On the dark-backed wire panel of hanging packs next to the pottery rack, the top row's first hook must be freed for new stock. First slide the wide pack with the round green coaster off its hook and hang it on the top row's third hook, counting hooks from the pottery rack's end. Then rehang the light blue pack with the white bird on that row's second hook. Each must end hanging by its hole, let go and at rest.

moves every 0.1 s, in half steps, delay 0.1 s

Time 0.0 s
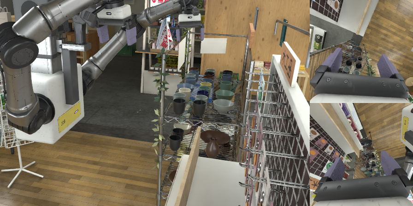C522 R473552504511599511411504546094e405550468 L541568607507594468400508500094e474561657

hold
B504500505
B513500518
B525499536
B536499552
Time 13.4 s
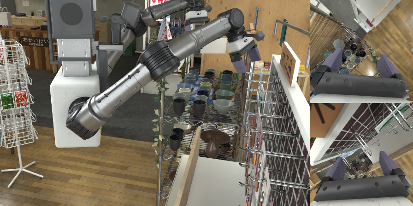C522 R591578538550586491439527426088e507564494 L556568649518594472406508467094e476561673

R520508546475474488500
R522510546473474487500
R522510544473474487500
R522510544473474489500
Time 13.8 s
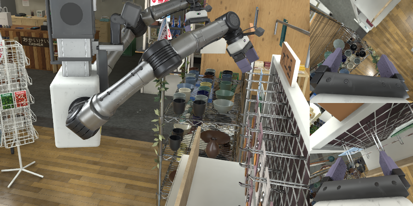C522 R595580547559579486457516411088e509564502 L556568649518594472406508467094e476561673

R522508544475474490500
R520508542475474490500
R518508540477476490500
R512506525487484493500
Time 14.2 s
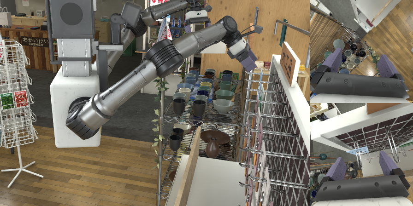C522 R600581556567572483474502403088e511565509 L556568649518594472406508467094e476561673

hold
R500498498500500500500
hold
hold
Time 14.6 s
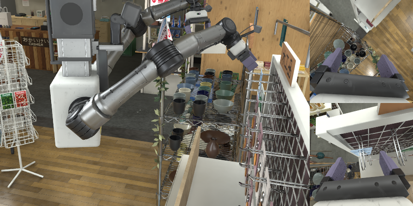C522 R600581557569571484477500403088e511566509 L556568649518594472406508467094e476561673

R512514497
R527526494500500500497e509510507
R535536493e515518509
R535532493
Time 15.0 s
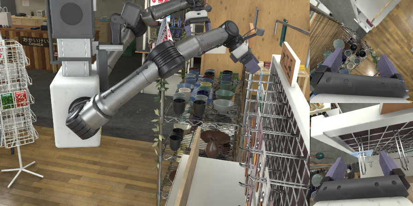C522 R604586556569571484477500403088e513568510 L556568649518594472406508467094e476561673

R531530493
R523522494500500498497
R512512497
R506506499500500500497
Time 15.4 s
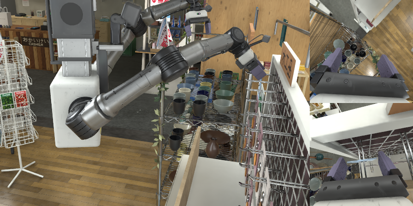C522 R609591555569571484477500403082e516571511 L556568649518594472406508467094e476561673

hold
R502500500500500500497
hold
R500500500500500500497
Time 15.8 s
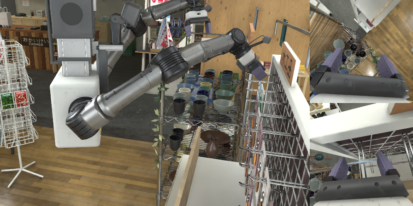C522 R610591555569571484477500403076e516572511 L556568649518594472406508467094e476561673

hold
R500500500500500500497
hold
R500500500500500500497
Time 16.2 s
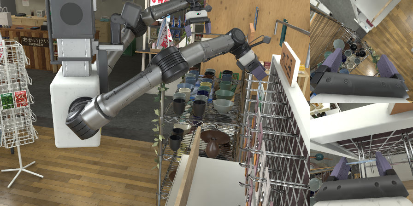C522 R610591555569571484477500403070e516572511 L556568649518594472406508467094e476561673

R498500500
R488496501
R478494504
R467496507
R463500511
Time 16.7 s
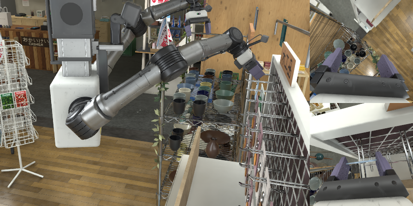C522 R606590556569571484477500403070e514569509 L556568649518594472406508467094e476561673

R457498510
R457498510
R457496510
R457494510
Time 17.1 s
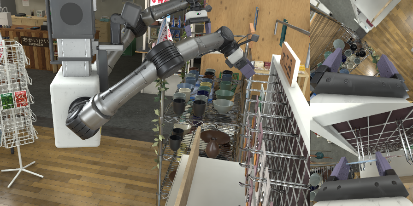C522 R597590558569570484477500403070e510565506 L556568649518594472406508467094e476561673

R453494510
R449496507
R447500491
R451500467e470478453
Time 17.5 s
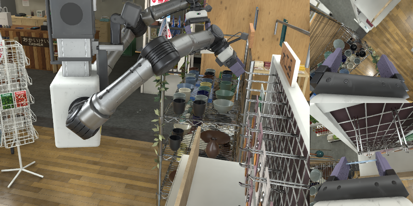C522 R587589559569570484477500403070e506561501 L556568649518594472406508467094e476561673

R462500436e468484433
R474500415e469494419
R489500407
R500500414
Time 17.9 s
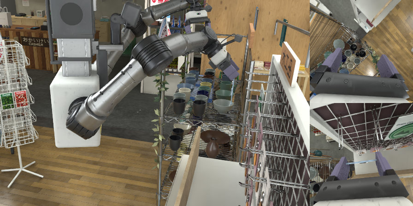C522 R581589543569570484477500403070e500559486 L556568649518594472406508467094e476561673

R514500435
R524500458
R520500480
hold
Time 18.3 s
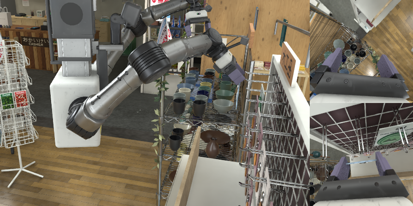C522 R584589533569571484477500403070e499562479 L556568649518594472406508467094e476561673

hold
hold
R512500497
R527500494
R537504491
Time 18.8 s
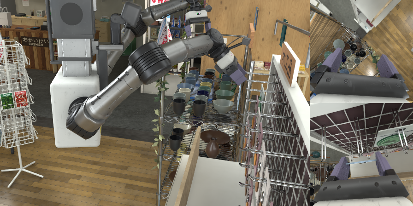C522 R586589533569571484477500403070e501563480 L556568649518594472406508467094e476561673

R539506492
R541506492
R543504494
R537502495
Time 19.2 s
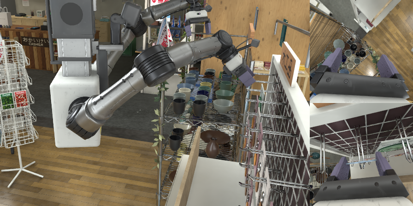C522 R594590531569571484477500403070e505566482 L556568649518594472406508467094e476561673

R527504494
R512502497
hold
hold
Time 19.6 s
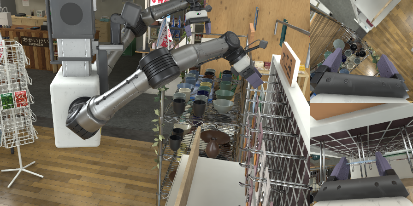C522 R599591530569571484477500403070e507567484 L556568649518594472406508467094e476561673

hold
R500500500500500500508
hold
hold
hold
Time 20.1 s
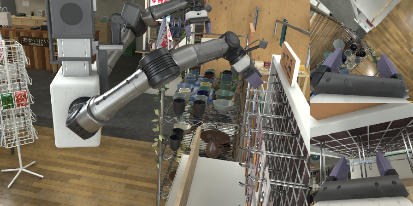C522 R599590530569571484477500403078e507567484 L556568649518594472406508467094e476561673

R496498500e494492503
R475486506
R453470512
R434458516
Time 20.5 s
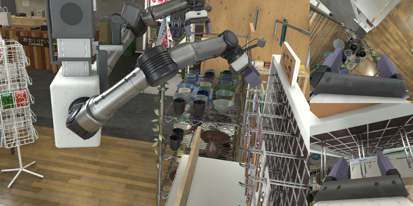C522 R594588532569571484477500403078e503564483 L556568649518594472406508467094e476562673

R426454517500500500516
R420450519
R422450519
R432456518
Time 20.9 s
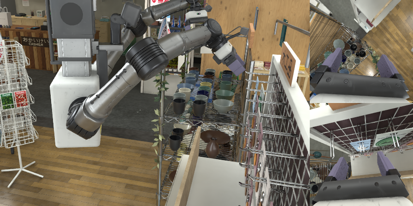C522 R578578535569570484477500403087e495558480 L556568649518594472406508467094e476562673

R447466513e468476499
R469480507
R488492503
hold
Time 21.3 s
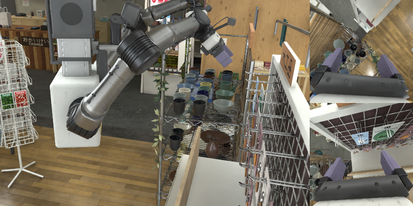C522 R571573537569570484477500403094e491555480 L556568649518594472406508467094e476561673

hold
hold
hold
hold
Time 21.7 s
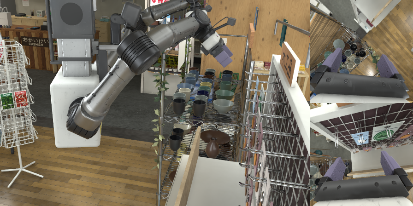C522 R571573537569571484477500403094e491555480 L556568649518594472406508467094e476561673

hold
hold
hold
hold
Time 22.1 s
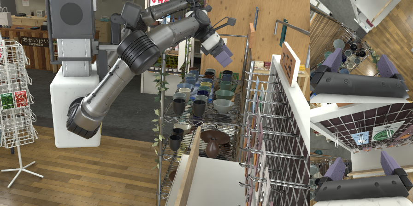C522 R571573537569571484477500403094e491555480 L556568649518594472406508467094e476561673

done
